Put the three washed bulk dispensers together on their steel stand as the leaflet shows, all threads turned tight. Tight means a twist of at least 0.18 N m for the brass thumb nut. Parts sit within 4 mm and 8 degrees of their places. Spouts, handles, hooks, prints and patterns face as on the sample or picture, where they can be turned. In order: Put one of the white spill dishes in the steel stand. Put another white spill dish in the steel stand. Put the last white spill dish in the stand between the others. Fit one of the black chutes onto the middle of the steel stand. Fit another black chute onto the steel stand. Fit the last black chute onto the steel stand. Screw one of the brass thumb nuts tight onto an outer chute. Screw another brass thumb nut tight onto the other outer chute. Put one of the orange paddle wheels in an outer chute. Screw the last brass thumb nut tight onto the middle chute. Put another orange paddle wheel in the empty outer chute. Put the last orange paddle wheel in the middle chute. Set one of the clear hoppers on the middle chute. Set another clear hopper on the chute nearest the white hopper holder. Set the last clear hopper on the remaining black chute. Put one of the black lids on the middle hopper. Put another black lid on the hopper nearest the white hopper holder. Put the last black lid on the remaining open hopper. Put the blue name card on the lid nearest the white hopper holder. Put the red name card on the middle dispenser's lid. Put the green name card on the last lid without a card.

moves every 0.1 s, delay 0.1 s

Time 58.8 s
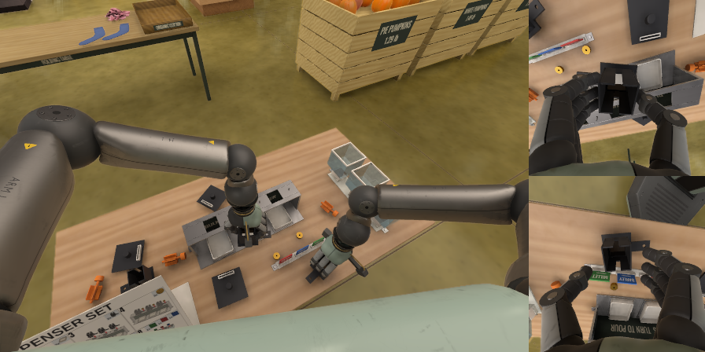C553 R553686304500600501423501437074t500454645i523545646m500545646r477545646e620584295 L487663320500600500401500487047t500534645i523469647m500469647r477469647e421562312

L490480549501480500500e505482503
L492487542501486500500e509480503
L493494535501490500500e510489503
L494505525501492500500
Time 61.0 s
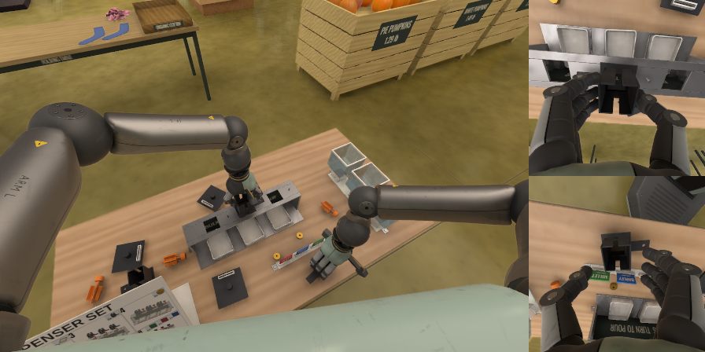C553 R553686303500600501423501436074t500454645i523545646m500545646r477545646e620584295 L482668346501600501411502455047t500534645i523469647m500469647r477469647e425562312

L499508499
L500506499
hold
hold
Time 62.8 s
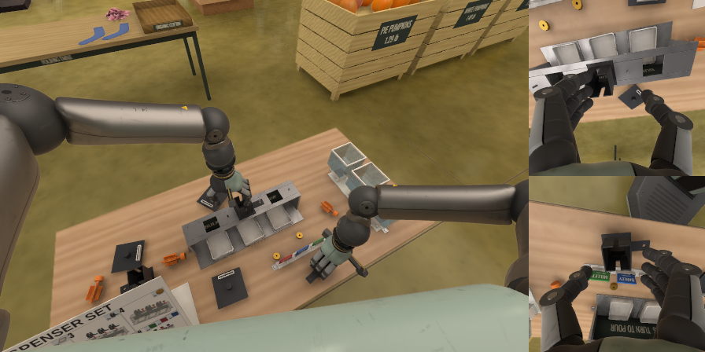C553 R553686303500600501423501436074t500454645i523545646m500545646r477545646e620584295 L471656339501600501401502484072t500546645i523456647m500456647r477455647e410551309

L459498473499536500500e466486482
L463500475499536501500e472489483
L466502477499536501500e476491484
L468502479499536501500
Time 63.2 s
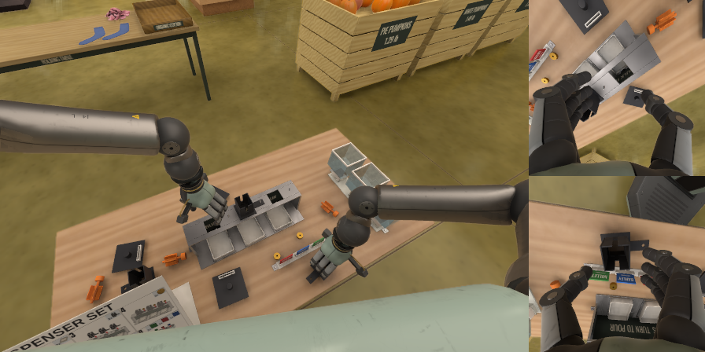C553 R553686304500600501423501436074t500454645i523545646m500545646r477545646e621584295 L453655328501600500407501537073t500546645i523455647m500456647r477455647e395545301

L469503480500536500500
L470504480500536500500e474507479
L471504480500537500500e473509477
L471505480500537500500e476510477
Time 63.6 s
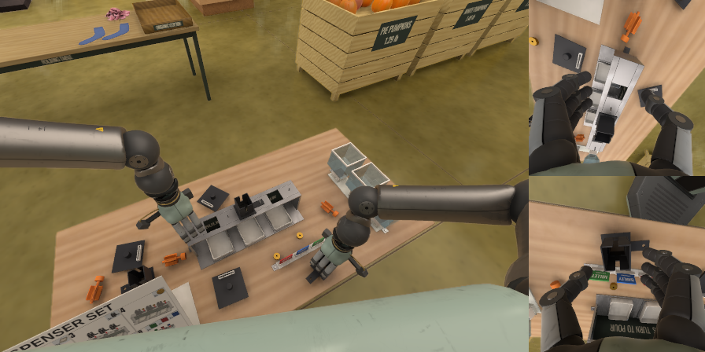C553 R553686304500600501423501436074t500454645i523545646m500545646r477545646e621584295 L439656319501600499440501580073t500546645i523455647m500456647r477455647e383544292

L471505480500537501500e477511476
L471507480500536501500e476513473
L470508480500536500500e478511472
L469509479500537500500e477512468
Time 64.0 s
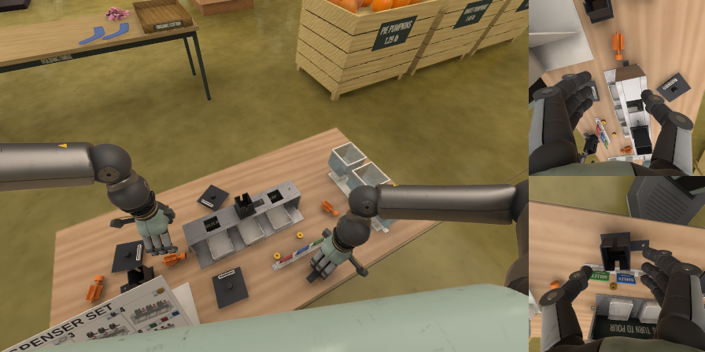C553 R553685304500600501423501436074t500454645i523545646m500545646r477545646e621583295 L427659311500600500491500600073t500546645i523455647m500456647r477455647e372548280

L468511478500537500500e478513465
L466513477500536500500e479511461
L463517476500537500500e481513458
L462524474500536500500e484514458
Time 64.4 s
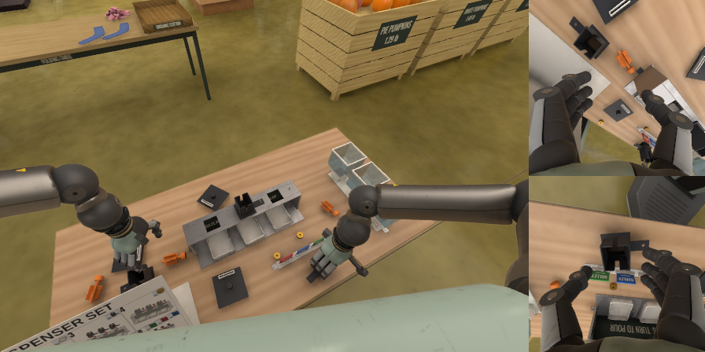C553 R553685304500600501423501436074t500454645i523545646m500545646r477545646e621583295 L413664302500600500545500590073t500546645i523455647m500456647r477455647e362553264

L464532475500534500500e488517462
L470536480501529500500
L480534487501523500500
L491527494500516500500
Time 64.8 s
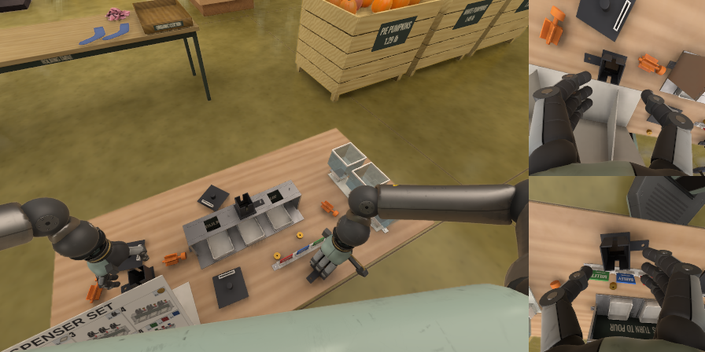C553 R554686304500600501423501436074t500454645i523545646m500545646r477545646e621584295 L397678292500600500582500558073t500546645i523455647m500456647r477455647e358560248

L498514498500508500500
L501504499
hold
hold
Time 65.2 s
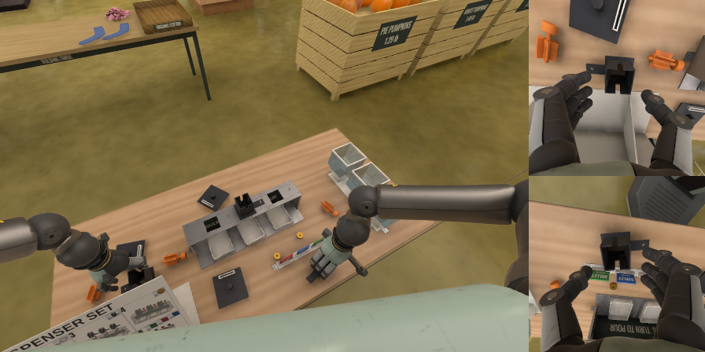C553 R553686304500600501423501436074t500454645i523545646m500545646r477545646e621584295 L395685290500600500589500545073t500546645i523455647m500456647r477455647e358562248

hold
hold
L501499500
hold
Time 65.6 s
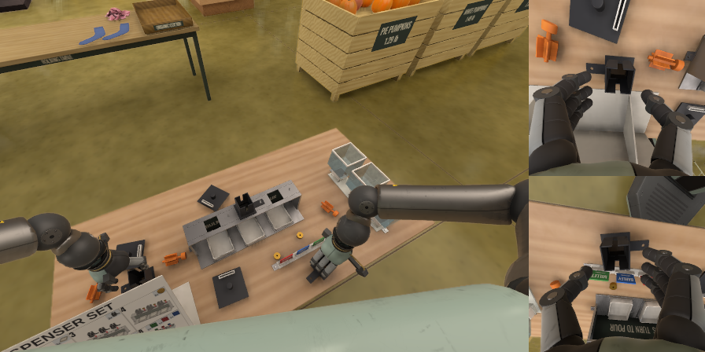C553 R553686304500600501423501436074t500454645i523545646m500545646r477545646e621584295 L395685291500600501589500545073t500546645i523455647m500456647r477455647e358563249

hold
L501499499
hold
L501499499
R501504499t500504500i500496500m500496500r500496500 L501503500t500497500i500503500m500503500r500503500
R501511498t500506500i500495500m500494500r500495500 L501511501t500495500i500505500m500505500r500504500
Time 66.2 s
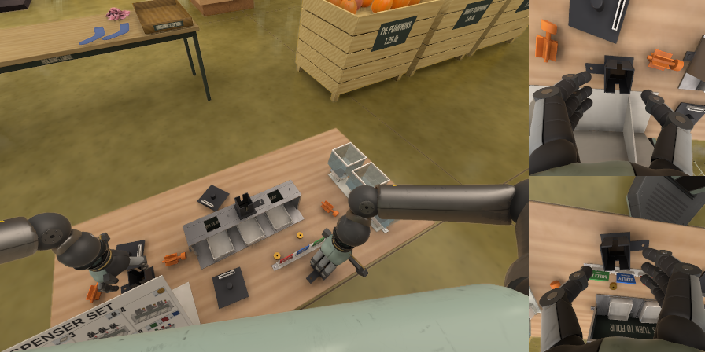C553 R553686304500600501423501436074t500454645i523545646m500545646r477545646e621584295 L395685291500600501589500545073t500546645i523455647m500456647r477455647e358563249

R502518498i500495500r500495500 L501518502e503513506
R501521499t500505500i500495500m500495500r500495500 L501521502501500500500t500495500i500505500m500505500r500504500e504514507
R501519499t500505500i500495500m500495500r500495500 L501520500t500495500i500505500m500505500r500505500
R501515499t500505500i500495500m500495500r500495500 L500516500t500495500i500505500m500505500
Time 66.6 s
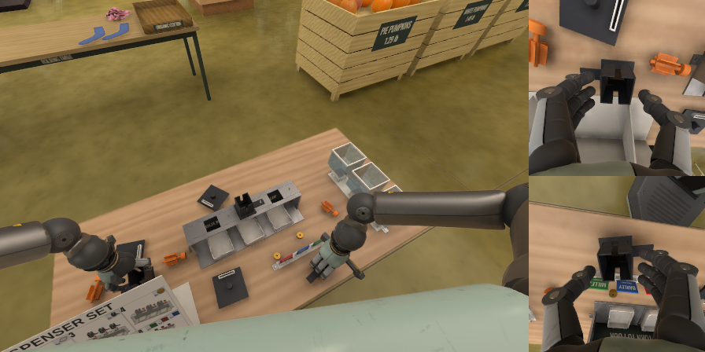C553 R554694304500600501423501436062t500459645i523539646m500539646r477539646e620587294 L395693292500600501589500545063t500541645i523460647m500461647r477459647e359567252

R501510498t500505500i500495500m500495500r500495500 L501510499t500495500i500505500m500505500r500505500
R500504499t500505500i500495500m500495500r500495500 L500504498t500495500i500505500m500505500r500505500
Rt500505500i500495500m500495500r500495500 Lt500495500i500505500m500505500r500505500
Rt500505500i500495500m500495500r500495500 Lt500495500i500505500m500505500r500505500
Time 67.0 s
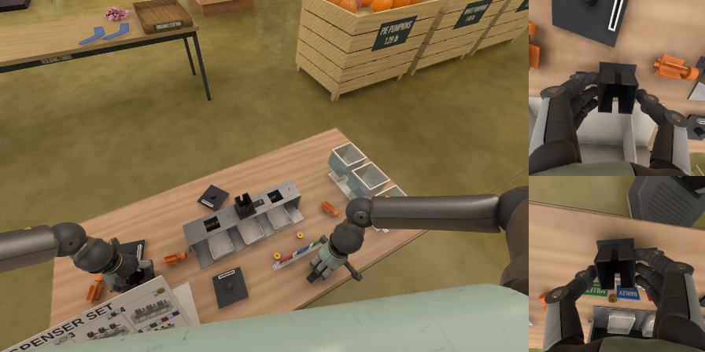C553 R554698304500600501423501436052t500464645i523534646m500533646r477534646e619589294 L395697292500600501589500545053t500536645i523466647m500466647r477464647e360569254

Rt500499500i500495500m500495500r500495500 Lt500495500i500506500m500506500r500506500
Rt500502500i500499500m500499500r500499500 Lt500500499i500501500m500501500r500506500
Rt500508499i500498500m500498500r500498500 Lt500499499m500501499r500501499
Rt500514497i500496499m500496499r500496499 Lt500493499i500503499m500503499r500502499
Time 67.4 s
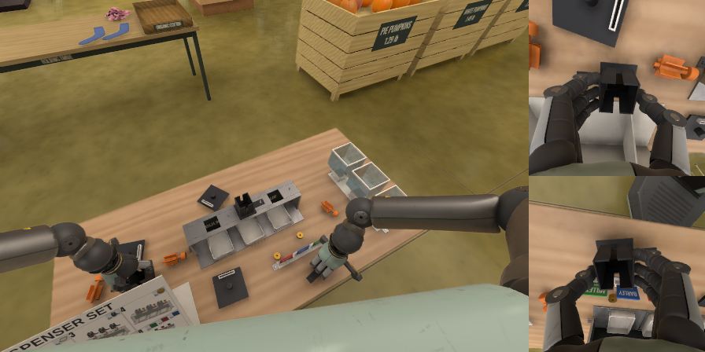C553 R554697304500600501423501436050t500464645i523531647m500531646r477531647e619589294 L395697292500600501589499545050t500536645i523469647m500468647r477469647e360569254

Rt500515497i500495499m500495499r500495499 Lt500487498i500506499m500506499r500504499
R501500499t500515497i500493499m500493499r500493499 L501499499t500484497i500508498m500507499r500506499
Rt500514497 Lm500508499r500507499
R501500499
Rt500513497
hold
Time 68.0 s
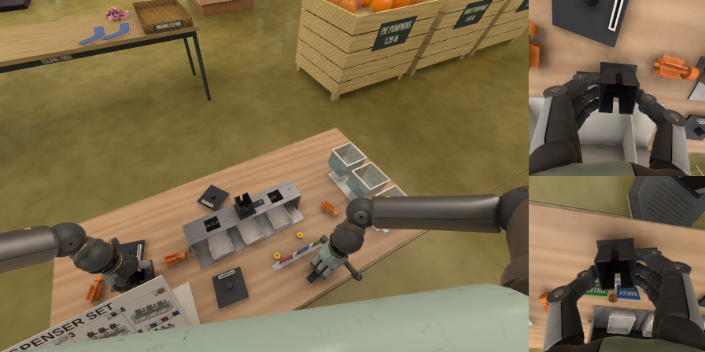C553 R554697304500600501423501436047t500467645i523531647m500531647r477531647e619589294 L396697292500600501589499545047t500534645i523469647m500469647r477468647e360569254

R501498499 L501497499
R501487499500496500500 L501487500500496500500
R499473502500490500500e502486507 L502475501500490500500
R494460508500480500500e499480514 L507463504500480500500
R489453513500470500500 L513457507500471500500
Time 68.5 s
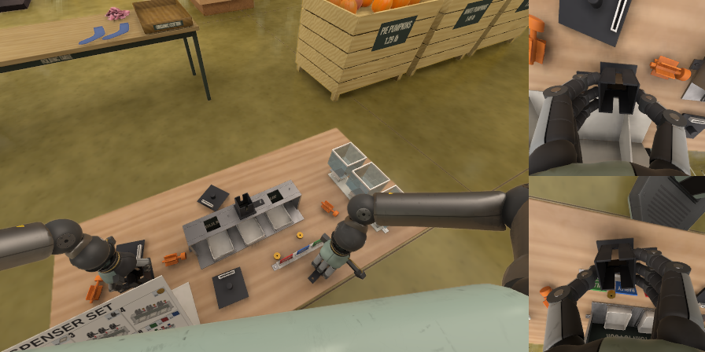C553 R554692304500600501428501431047t500467645i523531647m500531647r477531647e620586294 L396692292500600501586499551047t500534645i523469647m500469647r477468647e359567251

R486457519500465500500 L517460511500467500500
R484465523500464500500e484479525 L520466513500465500500
R483473523500464500500e478472530 L522473515499464500500
R483478523500463500500e478472528 L522478515499463500500
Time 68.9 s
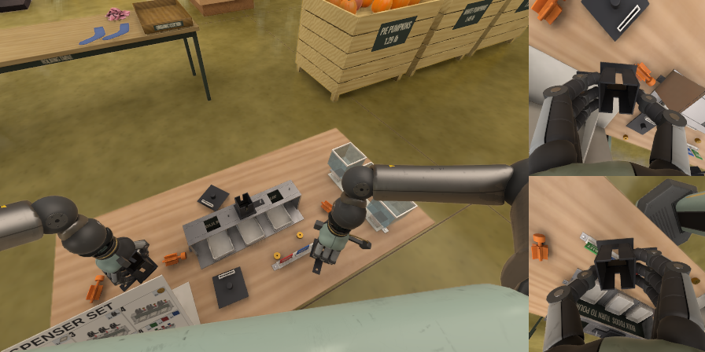C553 R548674312500600501469501405047t500467645i523531647m500531647r477531647e617577303 L402675297500600501553499585047t500534645i523469647m500469647r477468647e359563252

R484481522500464500500e479475523 L521482514500464501500
R484483521500464500500e478476521 L521483512500465500500
R484485521500464500500 L521484513500464500500
R485487520500464500500 L519487512500464500500
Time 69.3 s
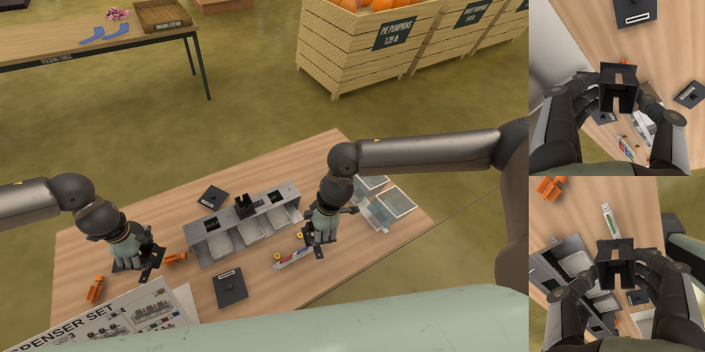C553 R540666322500600501525501403047t500467645i523531647m500531647r477531647e607565313 L412667303500600500501500600047t500534645i523469647m500469647r477468647e362562260

R485488521500463500500 L520488513500463500500
R485489521500464500500 L520489513500464500500e512498523
R483489522500464500500 L521490513500464500500e513495524
R483489523501463500500 L521490513500464500500e515493525
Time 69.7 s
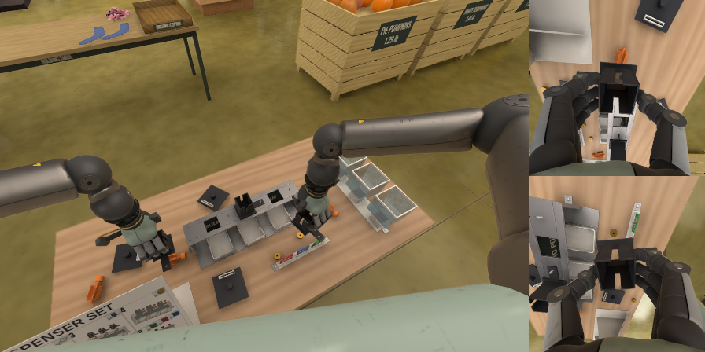C553 R534661331501600500572500430047t500467645i523531647m500531647r477531647e600560319 L420662309500600500449500586047t500534645i523469647m500469647r477468647e366562269

R482490525501463501500 L521490513500464500500e515492524
R481491526500464501500 L522490514500464500500e518493525
R479492529500464500500 L524491516501464500500e520491526
R476493532501464500500 L526492517501464500500e521492526
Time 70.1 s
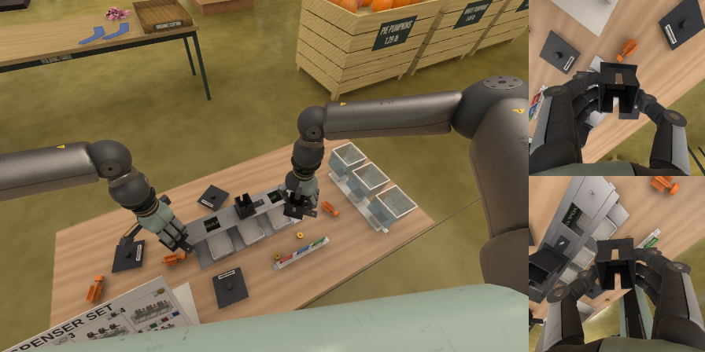C553 R525657343500600500598500479047t500467645i523531647m500531647r477531647e590556324 L429658315500600499412500547047t500534645i523469647m500469647r477468647e372559280

R474497535501465500500e461492512 L528493518500464500500e525491528
R474501536501468500500e458494510 L531493521500465500500e528494528
R480509527501476501500e466501507 L534496523501466500500e531500528
R489516515501483501500 L535502522501468500500e535499528
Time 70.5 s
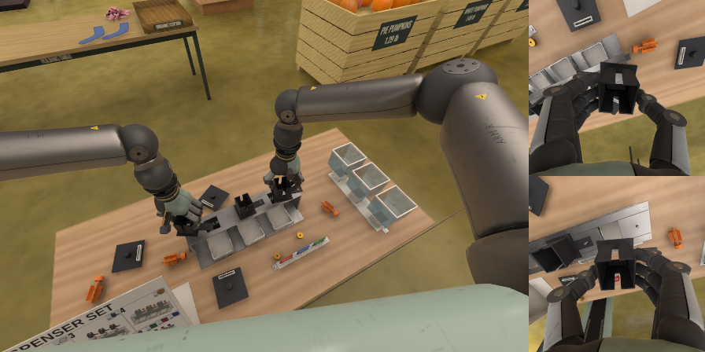C553 R514656358501600501595499530047t500467645i523531647m500531647r477531647e574552328 L442655324500600500400500495047t500534645i523469647m500469647r477468647e383555291

R497510505501491500500 L528508517501474500500e530501522
R500502500 L518513510501482500500e520509513
L507511502501491500500e510509506
L501502500501497499500
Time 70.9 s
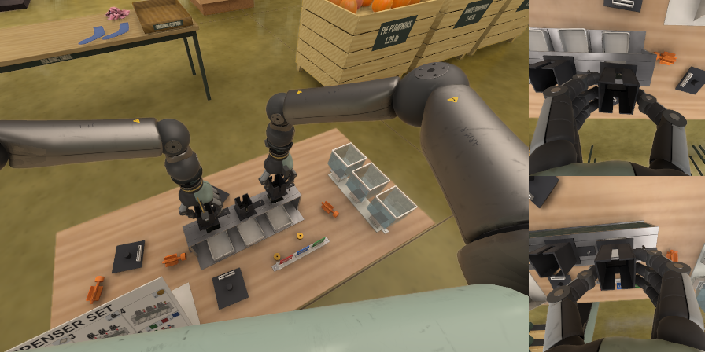C553 R510661362500600501589499545047t500467645i523531647m500531647r477531647e567554328 L453660331500600500410500457047t500534645i523469647m500469647r477468647e394557300

L499499499
hold
R501499499
hold
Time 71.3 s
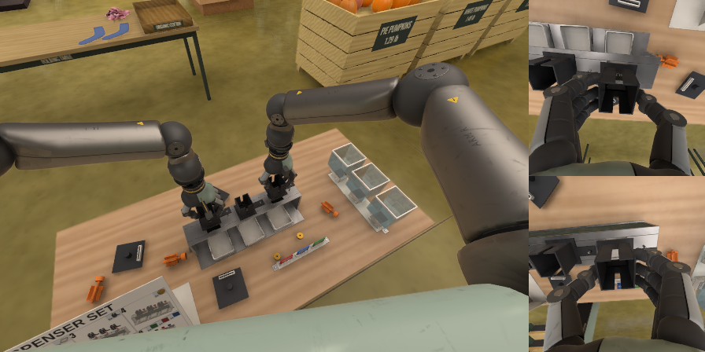C553 R511661362501600502589499545047t500467645i523531647m500531647r477531647e568554329 L454661332501600501411501455047t500534645i523469647m500469647r477468647e395557300

hold
R501499498500499500500
R501499498
hold
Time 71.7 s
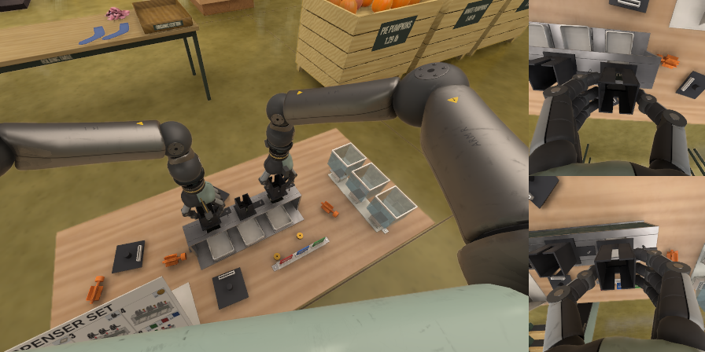C553 R511661362500600501589499545047t500467645i523531647m500531647r477531647e568554329 L454661332501600501411501455047t500534645i523469647m500469647r477468647e395557300

hold
R500507500 L501507499499499500500
R499514500499500499500 L501515498
R500516499 L500516498
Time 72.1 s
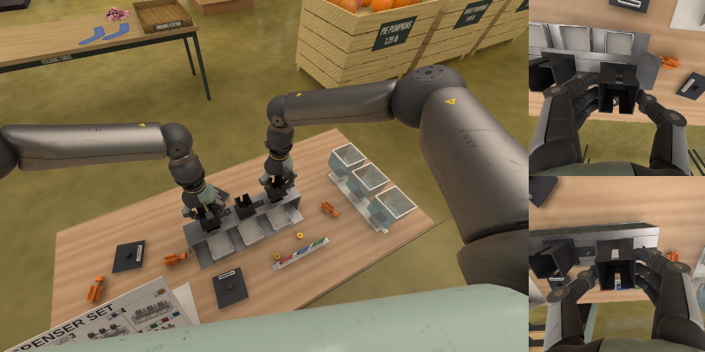C553 R511663362501600501589499546047t500467645i523531647m500531647r477531647e567555329 L454663332501600500411500454047t500534645i523469647m500469647r477468647e395558301

R500513499 L500513499
R500511499 L501511499
R501511498 L500510499
R501509498 L500509498
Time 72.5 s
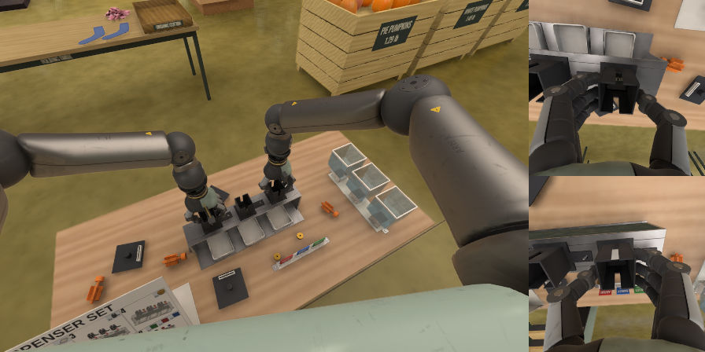C553 R510670362501600500589499546047t500467645i523531647m500531647r477531647e565559329 L454669332501600499411500454047t500534645i523469647m500469647r477468647e396562300

R501505499 L501506499
R500502499
L500500499
hold
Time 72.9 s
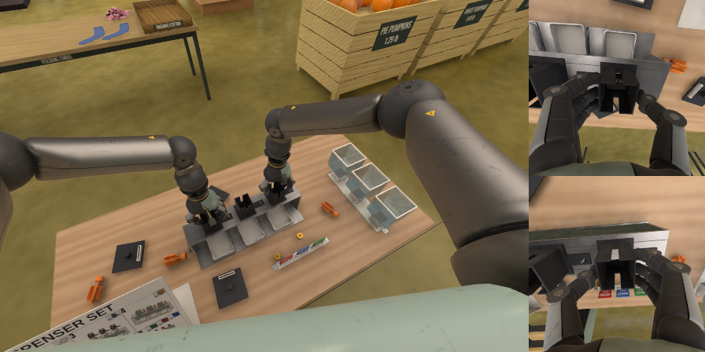C553 R510672363501600501589498546047t500467645i523531647m500531647r477531647e564561329 L454672332501600500411500454047t500534645i523469647m500469647r477468647e397564301

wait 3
R501500499t500506499i500496499m500496499r500496499 L500500499t500493498i500504499m500504499r500504499
R501501499t500500501i500499500m500499500r500499500 Lt500499500i500501500m500501500r500501500
R501500499t500499500i500501500m500501500r500501500 Lt500501500i500499500m500499500r500499500
Lm500499500
R501499499t500500499i500502500m500502500r500502500 L501499499t500501500i500499500m500499500r500498500
R500497499t500499500i500502500m500502500r500502500 L501496499t500501500i500498500m500498500
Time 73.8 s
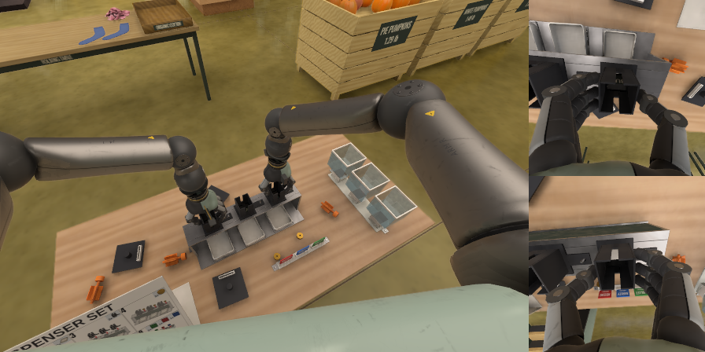C553 R510672363501600501589499546051t500465645i523533647m500533647r477533647e564561329 L454672332501600500411500454050t500535645i523468647m500468647r477467647e397564301

R500489498t500495500i500506500m500505500r500505500 L501486499t500505500i500494500m500495500r500495500
R501480497t500491500i500508500m500508500r500508500 L501477497t500509500i500491500m500491500r500492500
R503476493t500489500i500511500m500511500r500511500 L506475489t500511500i500489500m500489500r500489500
R506480486 L511480479t500508500e498490500
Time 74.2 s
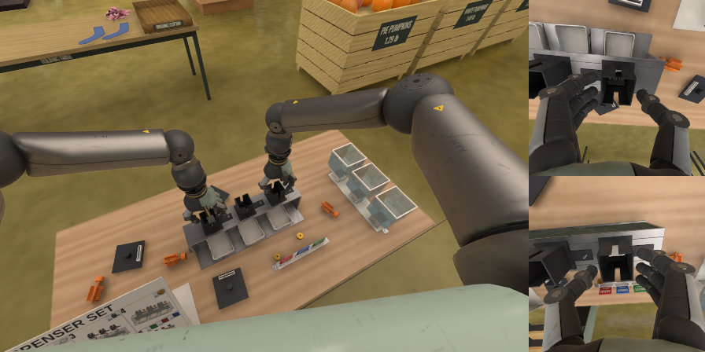C553 R511667362501600501589498546061t500460645i523538647m500538647r477538647e565558329 L454666331501600500411501454061t500540645i523462647m500462647r477462647e396562300

R515490477t500495500 L513490466e499496500
R522502470 L512501457e499504499
R522515469 L509510460
R518523472 L505514471i500499500
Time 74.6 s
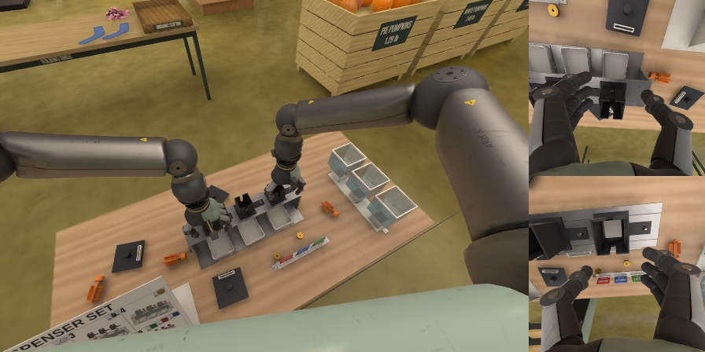C553 R517664352501600501589498546073t500454645i523545647m500545647r477545647e575555328 L459663316501600500411501454073t500546645i523456647m500456647r477455647e394560300

R513524479 L502510485
R508520486
R504511493
R501503497
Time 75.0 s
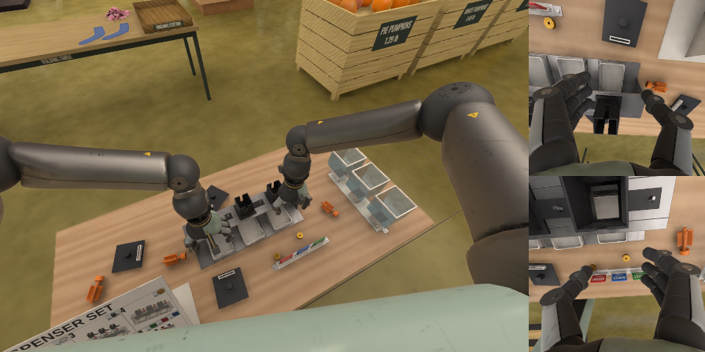C553 R523674344501600500589499546074t500454645i523545647m500545647r477545647e581560326 L460666311501600500411500454073t500546645i523455647m500456647r477455647e394563299

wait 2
R500499499
hold
R499499500 L499499499
hold
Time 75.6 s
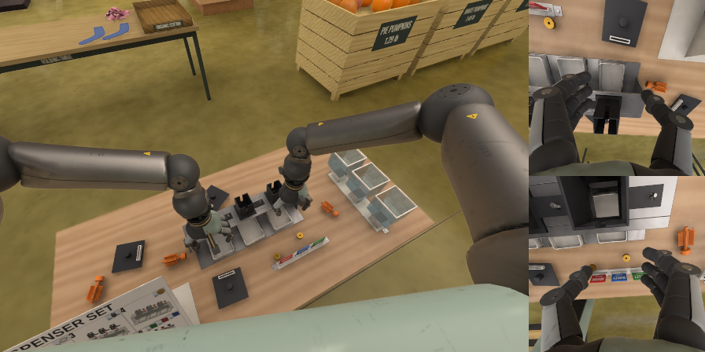C553 R523674344501600501589499546074t500454645i523545647m500545647r477545647e581561326 L460666311501600500411500454073t500546645i523455647m500456647r477455647e394563299

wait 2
Lt500502500i500496500m500498500r500496500
Lt500509502i500487500m500491501r500486500
L500500499t500518502i500465496m500481501r500465496
Lt500525500i500454488m500475500r500454488
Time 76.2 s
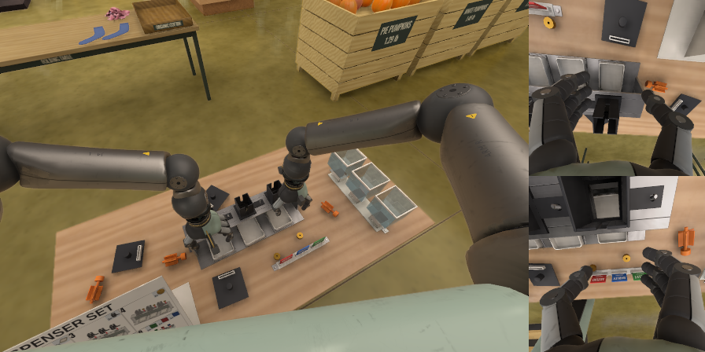C553 R522674344501600501589499546074t500454645i523545647m500545647r477545647e581561326 L460666311501600500411500454077t500548645i523452647m500453647r477452647e394563299

Li500460486m500478499r500461486
Lt500512499i500474486r500474487
Lt500508498i500486491m500495499r500486491
Li500492494r500492494
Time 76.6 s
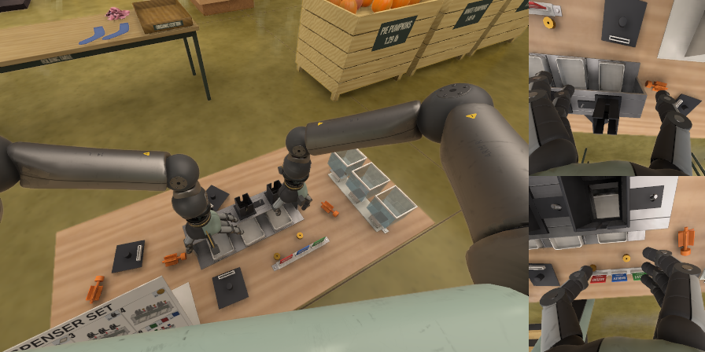C553 R522674344501600501589499546074t500454645i523545647m500545647r477545647e581561326 L460666311501600500411500454126t500571646i523405635m500427647r477405635e394563299

hold
Rt500498500i500503500m500502500r500503500
Rt500491502i500518500m500509501r500518500 Lt500501500r500498498
Rt500481503i500535496m500519502r500533497
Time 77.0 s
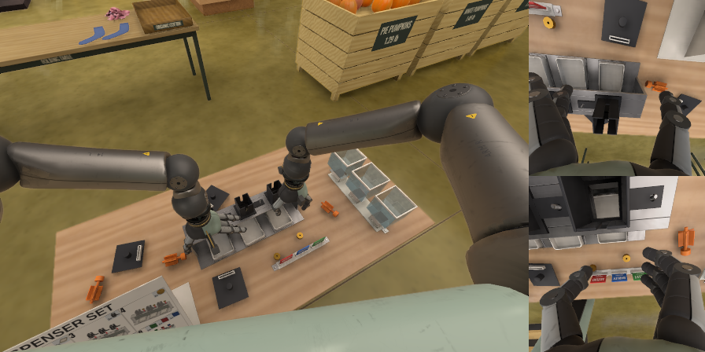C553 R522674344501600501589499546074t500453645i523545647m500545647r477545647e581561326 L460666311501600500411500454126t500575645i523398630m500426647r477399631e394563299

Rt500477501i500544490m500525500r500541491 Li500498498
Rt500480499i500537486m500521498r500535488
Ri500524487m500512498r500523488
Rt500491498i500514490r500514491
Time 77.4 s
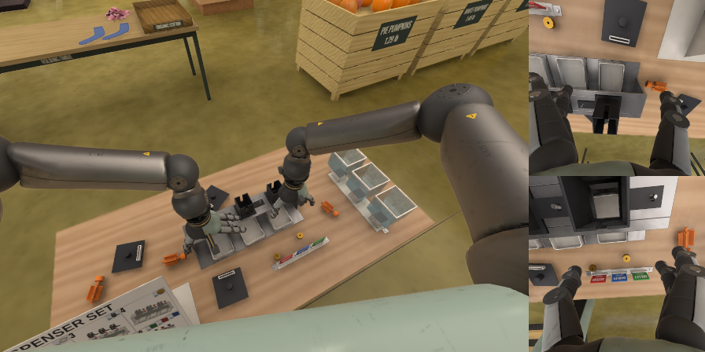C553 R522674344501600501589499546118t500433647i523588640m500569648r477585641e581561326 L460666311501600500411500454126t500576645i523399631m500426647r477399631e394563299

Ri500509493r500510493
hold
R495505494501500501500t500503499m500496500r500504496 L503501492t500496500i500498498m500503500r500498498
R487515486503500502500t500508500m500492500 L509503479t500493500m500507500
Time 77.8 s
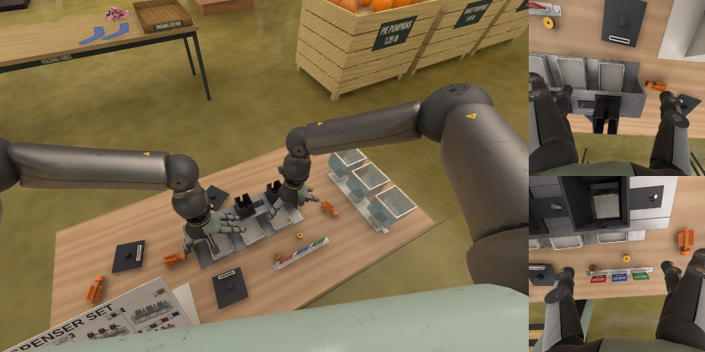C553 R522674344501600501589499546126t500424645i523602630m500574646r477601631e581561326 L460666311501600500411500454126t500576645i523399631m500426647r477399631e394563299

R479526477506500503500t500511500m500490500 L515506465t500490500m500510500
R474533470510500505500t500511500m500489500 L519509454t500489500i500498498m500511500e517515507
R471538465513500507500t500509500m500489500 L521512448t500490500m500511500r500498498e523518509
R471539464515500508500t500508500m500489500 L521513448t500492500m500511500e529521509
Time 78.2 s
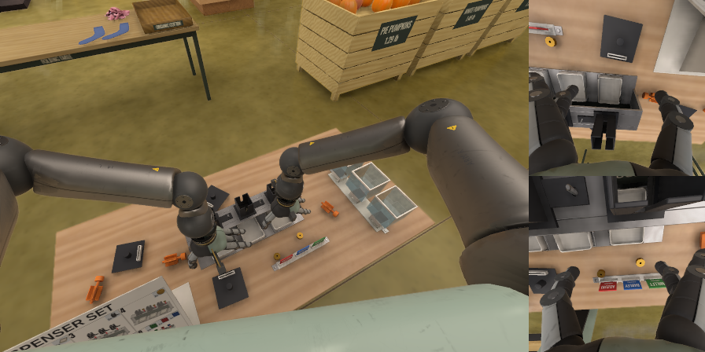C553 R514685336496600509589499546111t500435645i523603629m500563647r477598633e577570326 L466669297501600500411500454112t500566645i523399631m500436647r477399631e399568301

R471540467514500507500t500506500m500489500 L522516448t500494499m500510499e540518512
R472540474511501506500t500506499m500488500 L521520450t500494499m500511499e543521510
R475535484508500504500t500506499m500488500 L519526453500500500500t500494500m500511500e540531503
R480525496504500502500t500507499m500488500 L517533458t500493500m500511500
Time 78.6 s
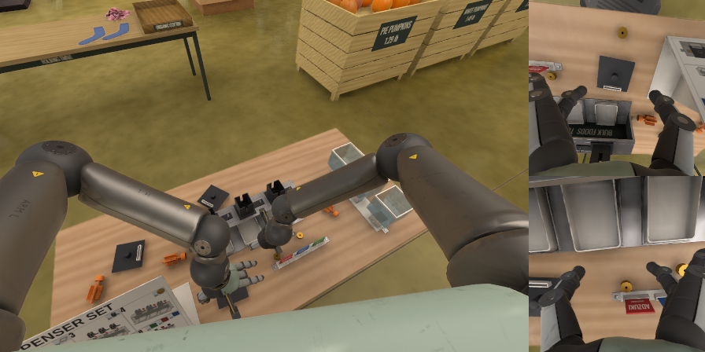C553 R500702323487595528589499545090t500442646i523603629m500550647r477598633e569587322 L475677275500600500411500454091t500558645i523400631m500449646r477400631e414577307

R485515502t500508500m500489500 L514540465t500492500m500512500e519546485
R493505502501500501500t500509500m500488500 L509543476501501500500t500491500m500512500e506542481
Rt500509500m500488500 L504539486t500491500m500510500
Rt500510500m500495500 L502531493t500491500m500505500
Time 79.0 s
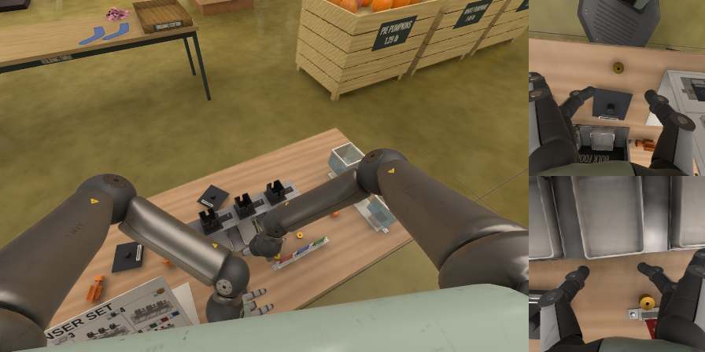C553 R494709322485594531589499545070t500450645i523603629m500537647r477598633e563593320 L481693261500600500411500454071t500551645i523400631m500462646r477400631e425595301

R501500499t500509500m500495500 L500520497t500491500m500504500e491513489
Rt500509500m500497500 L500508499t500491500e491507493
Rt500510500 Lt500491500
Rt500511500 Lt500499500m500503500
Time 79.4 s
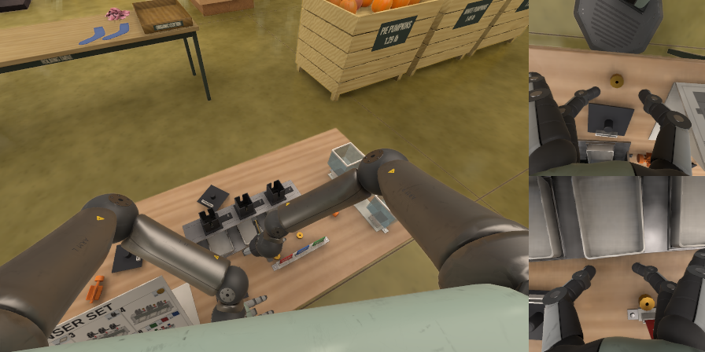C553 R494710322484594532589499545053t500460645i523603629m500530647r477598633e563593320 L482703259500600500411500454056t500541645i523400631m500468647r477400631e423602296

Rt500503500i500499500m500494499r500504496 Lt500495499i500499499m500509498r500499499
Rt500501500i500500499m500499500 Lt500498500i500498498m500499500r500498498
R500499501t500502500i500500499r500505496 Lt500499500m500499500
R498498504t500504500i500501499m500502500 Lt500496500i500496496m500495501r500496496
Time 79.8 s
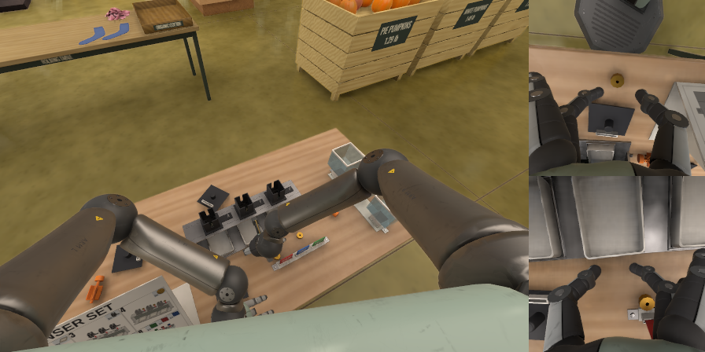C553 R494710322484594532589499545042t500466645i523601630m500526646r477598633e563593320 L482703259501600500411501454045t500536645i523400632m500473646r477400632e423602296

R497498506r500503498
R497499505499500500500i500500501r500503497 Lt500497500
R498499504 Li500497498r500497498
R498499503
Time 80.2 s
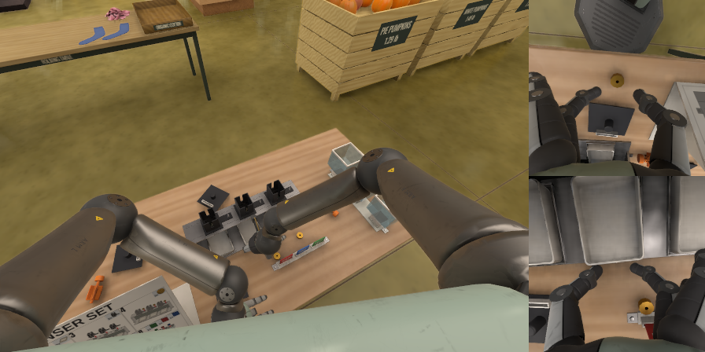C553 R493710325485594531589500545040t500470645i523603629m500527646r477601631e562592320 L482703259500600500411501454047t500534645i523400632m500469647r477400632e423602296

R498499503 Li500497497r500497497
R498499502
R499499501 Li500499499r500499499
Ri500500499
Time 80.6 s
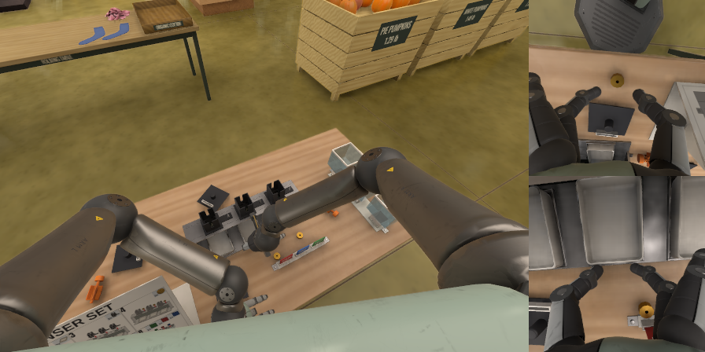C553 R492709326485594531589500545040t500470645i523602630m500528646r477603629e562592320 L482703259500600500411501454047t500533645i523398629m500469647r477398629e423602296

hold
Ri500501499
hold
R503497494t500497500i500502498m500504500
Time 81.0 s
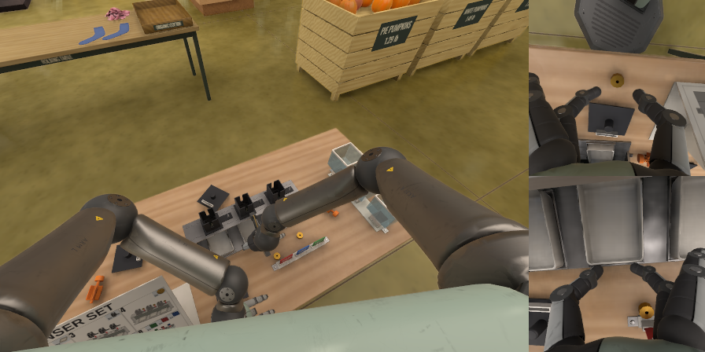C553 R492709326485594531589500545040t500470645i523599632m500528646r477603629e562592320 L482703259500600500411501454047t500533645i523397629m500469647r477397629e423602296

R507492486i500503497
R513489482i500503497m500503500
R519488484499500499500
R528488493496500498500
